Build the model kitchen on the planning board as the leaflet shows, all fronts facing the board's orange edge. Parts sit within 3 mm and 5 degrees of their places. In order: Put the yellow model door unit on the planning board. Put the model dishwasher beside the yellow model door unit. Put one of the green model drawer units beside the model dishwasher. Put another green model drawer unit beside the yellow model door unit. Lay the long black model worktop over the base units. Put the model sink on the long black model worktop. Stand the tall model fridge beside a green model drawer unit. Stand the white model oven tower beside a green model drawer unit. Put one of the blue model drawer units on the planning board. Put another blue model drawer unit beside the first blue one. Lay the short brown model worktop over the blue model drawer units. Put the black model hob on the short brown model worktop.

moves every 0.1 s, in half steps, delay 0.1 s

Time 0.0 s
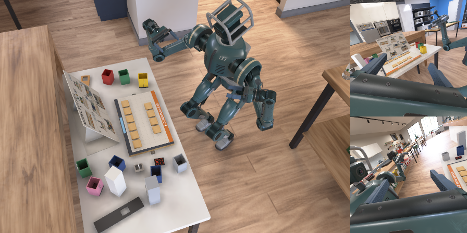C554 R500779586562508422423526442110e478849644 L576790506404507526527543586110e643860503

hold
R500498500 L500498500
R500490500e500490500 L500490500e500490500
R500480500e500480500 L500480500e500480500
R500470500e501470502 L500472500e499472503
R500464500e501464502 L500464500e499464503
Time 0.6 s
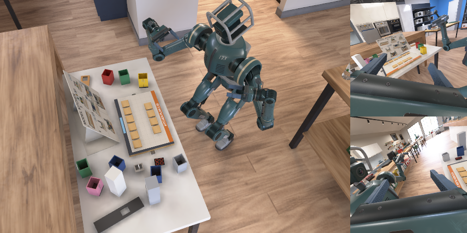C554 R500776586562508422423526441110e478845644 L576787506404507526527543586110e643856503

R500456500e500456500 L500454500e501454497
R500448500e495450497 L500448500e504448492
R500448500e495450497 L500450500e502450493
R500456500e498456501 L500456500e499456498
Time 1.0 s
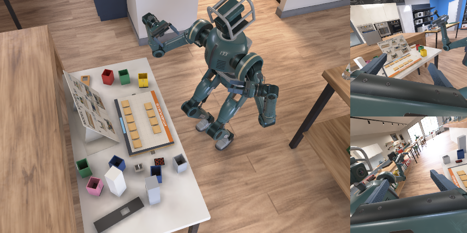C554 R500766586562508422423526441110e477834644 L576777506404507526527543586110e644845502

R500460500e500460500 L500460500e500460500
R500462500e502462499 L500462500e501462502
R500460500e502460499 L500460500e501460502
R500458500e500458500 L500458500e498458501
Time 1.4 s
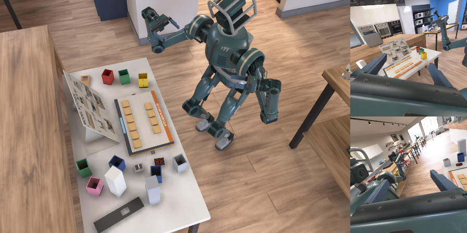C554 R500758586562508422423526442110e477828644 L576769506404507526527543586110e644839502

R500460500e500460500 L500460500e498460501
R500458500e500458500 L500458500e500458500
R500460500e500460500 L500460500e501460502
R500458500e500458500 L500458500e500458500
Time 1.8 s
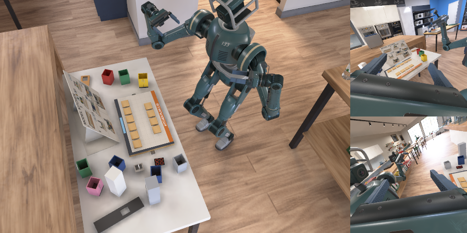C554 R500749586562508422423526442110e477819644 L576760506404507526527543586110e644830502

R500460500e500460500 L500460500e500460500
R500458500e500458500 L500458500e500458500
R500458500e500458500 L500458500e500458500
R500458500e500458500 L500458500e500458500
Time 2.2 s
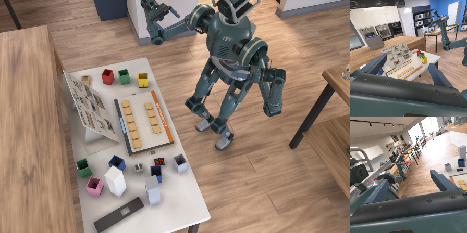C554 R500739586562508422423526441110e477807643 L576750506404507526527543586110e644818502

R500460500e500460500 L500460500e500460500
R500460500e500460500 L500460500e500460500
R500460500e500460500 L500460500e500460500
R500460500e500460500 L500460500e498460501
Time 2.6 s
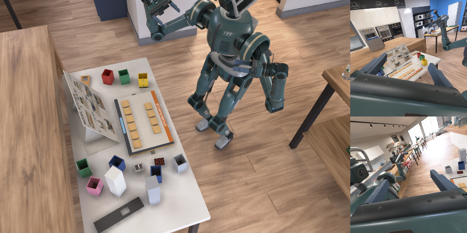C554 R500730586562508422423526441110e477799643 L576741506404507526527543586110e644809502

R500460500e501460502 L500460500e499460503
R500460500e501460502 L500460500e499460503
R500462500e503462501 L500462500e499462503
R500468500e504468501 L500470500e498468507
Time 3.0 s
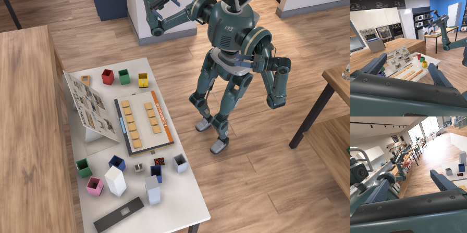C554 R500723586562508422423526442110e477792644 L576734506404507526527543586110e644803502

R500478500e504478501 L500478500e498478507
R500488500e503488501 L500488500e499488504
hold
hold
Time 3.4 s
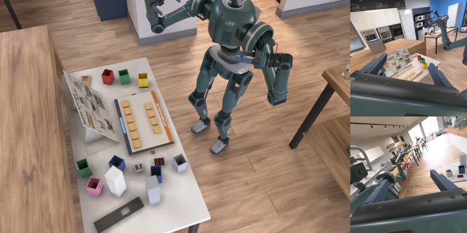C554 R500718586562508422423526441110e478787644 L576729506404507526527543586110e643798503

hold
B501501501
B506504502
B512508505
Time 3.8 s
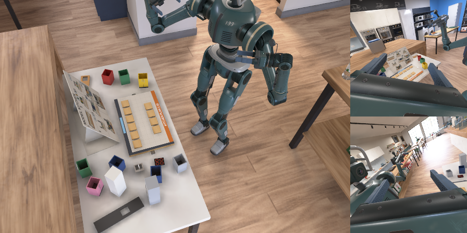C554 R500718585562507422423526441110e478787643 L576729506404507526526543586110e643798502

L499500496 B519513508
B525518511
B531522513
B536525516
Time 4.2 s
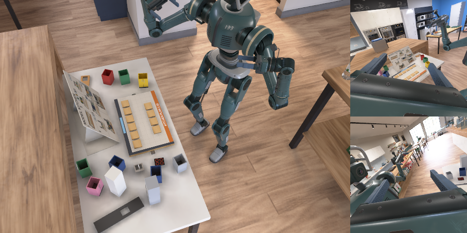C554 R497718570564508424425526439110e474787627 L576729493403507523524543587110e643798492

B541528518
B546532520
B549534521
B551536522
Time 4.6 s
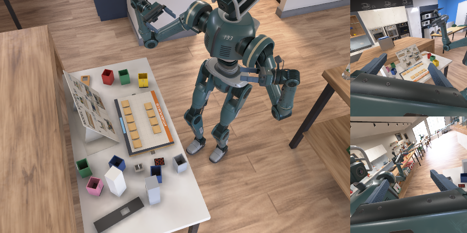C554 R493718542569508428429526435110e467787598 L577729469402507517519543589110e644798473

B553538524
B554539524
B556540525
B555539524
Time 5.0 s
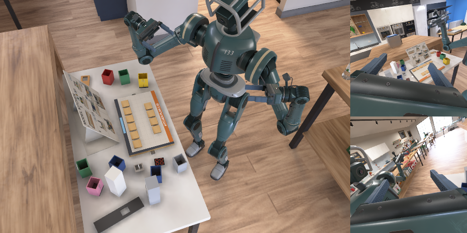C554 R491718507574508433434526430110e461787561 L580729441401507510512543590110e647798449

B555539524
B553537523
B551536523
B548534521
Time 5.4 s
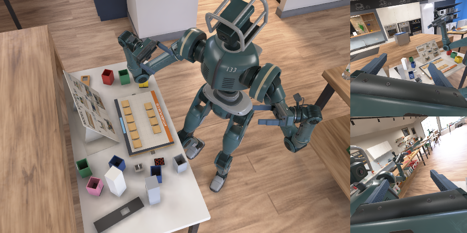C554 R492718473578508438439526425110e457787524 L584729413400507503506543590110e651798426

B544531519
B540528517
B535524516
B530520513
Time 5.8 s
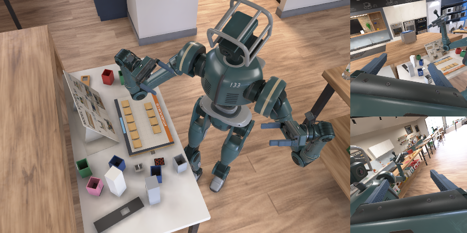C554 R494718447582508443443526422110e457787497 L590729392400507498501543590110e655798409

B524516510
B517512508
B511508505
B505504502
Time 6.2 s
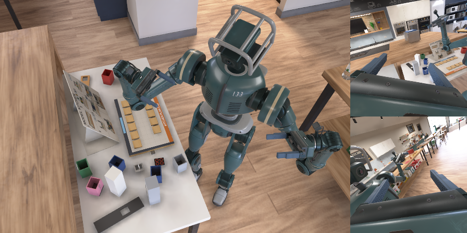C554 R495718435583508445445526421110e457787485 L592729383400507495499543591110e657798402

hold
hold
hold
hold
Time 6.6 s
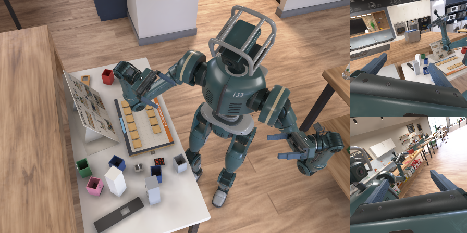C554 R495718435583508445445526421110e457787483 L592729383400507495499543590110e657798401

hold
hold
hold
R482520495502510506472
R463540489505520509500
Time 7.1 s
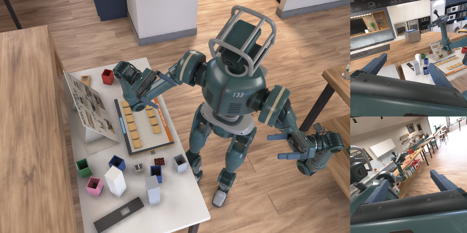C554 R495718435583508444444526421110e457787485 L592729383400507495499543590110e657798401

R448556487506528513500
R443564487509532514500
R438568484511534515500
R436566485511534515500
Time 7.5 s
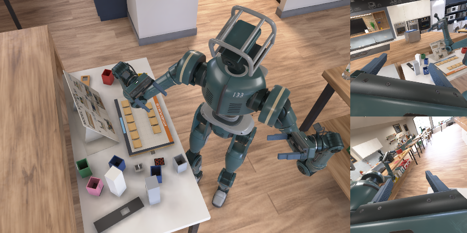C554 R484730432568518429426524436082e457792496 L592729383400507495499543590110e657798401

R436566485511534515500e508520546
R437566487513536513500e513522540
R435568487514536512500
R435566487514534510500
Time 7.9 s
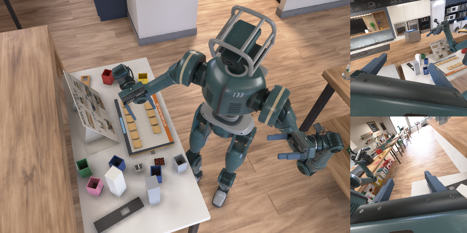C554 R470745429545531416411520460082e459796506 L592729383400507495499543590110e657798401

R436566489516534510500
R436566489516534510500
R436566489516534510500
R436566491517534507500
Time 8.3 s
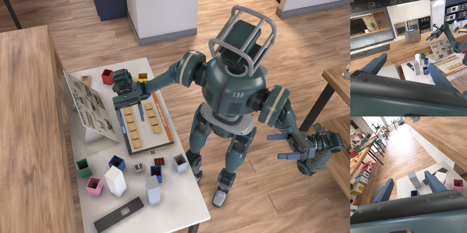C554 R455759426520543412402516486082e462799514 L592729383400507495499543590110e657798401

R437566493516536505500e512510517
R437566493516536505500
R436568491518534503500
R435566494518534503500
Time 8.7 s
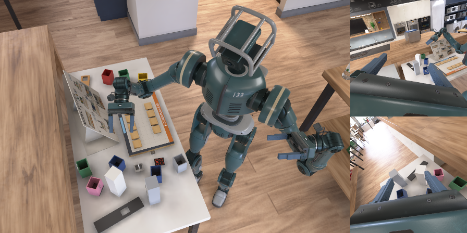C554 R442773424496554416402513513082e464801517 L592729383400507495499543590110e657798401

R437566495517534501500
R437566495516534499500
R437566495518534498500
R439564494518536498500
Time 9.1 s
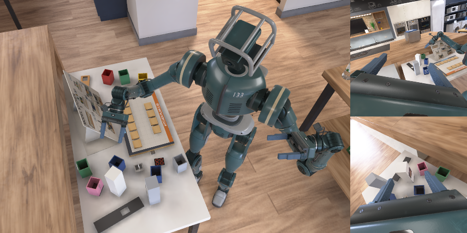C554 R428788423476564427408510539082e464801517 L592729383400507495499543590110e657798400

R440564496518536496500e502506472
R441566498517534494500
R441564498515534493500
R442564496515534493500
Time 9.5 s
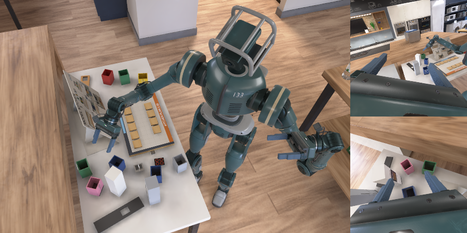C554 R414802422462574445422506562082e463801510 L592729383400507495499543590110e657798401

R444566495517534493500
R444566497516534491500e484482463
R444564497513534489500e476470470
R445562499511534490500e475466468
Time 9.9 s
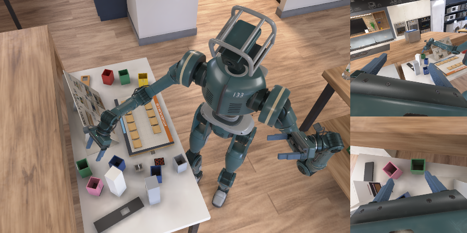C554 R402816421455582464441503580082e460798502 L592729382400507495499543590110e657798400

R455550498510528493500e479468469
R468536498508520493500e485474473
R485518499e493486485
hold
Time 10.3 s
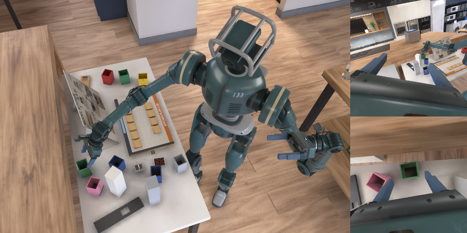C554 R393826421455587479457500590082e457792496 L592729382400507495499543590110e657798400

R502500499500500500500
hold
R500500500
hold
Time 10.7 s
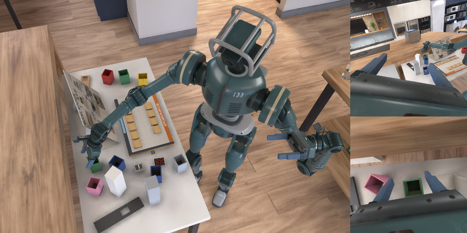C554 R393826421455587479457500590082e457792496 L592729383400507495499543590110e657798401

R503510503498502501500
R511528507498504501500e498502520
R516542512498504501500e495500529
R518548515497506499500e495500531
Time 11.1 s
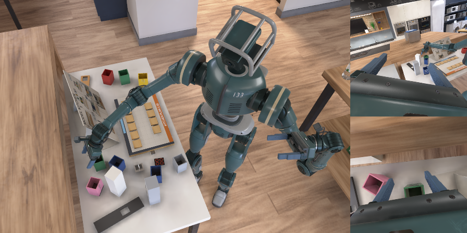C554 R394829422454586479458500591082e457793498 L592729383400507495499543590110e657798401

R516544512e499502523
R511532509500502500500
R510524505
R508520504
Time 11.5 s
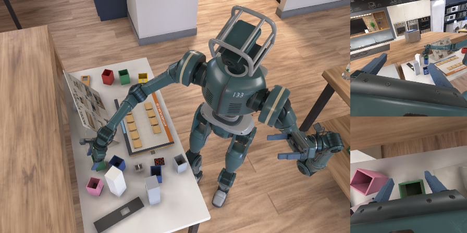C554 R398838424454586479461501592082e457794504 L592729383400507495499543590110e658798400

R507516502
hold
hold
R500500500
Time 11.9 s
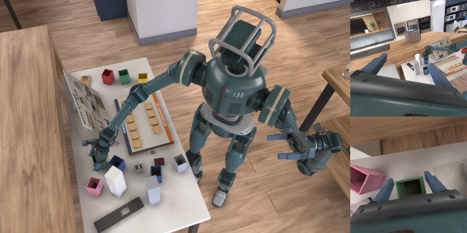C554 R399841425454586479461501592082e458794504 L592729383400507495499543590110e657798400

hold
R505484503
R515458508
R523440512
R523442512
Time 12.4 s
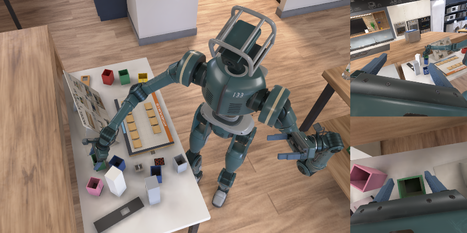C554 R401835426454586479461501592082e456793507 L592729383400507495499543590110e657798400

R518458509
hold
hold
hold
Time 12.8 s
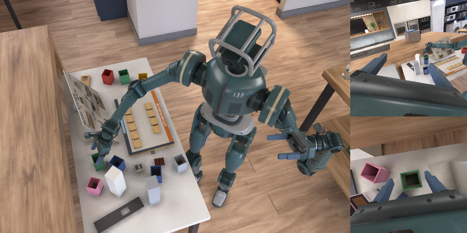C554 R404828427454586479461501592082e456791509 L592729383400507495499543590110e657798400

hold
R500468500
R500432500
R498406501
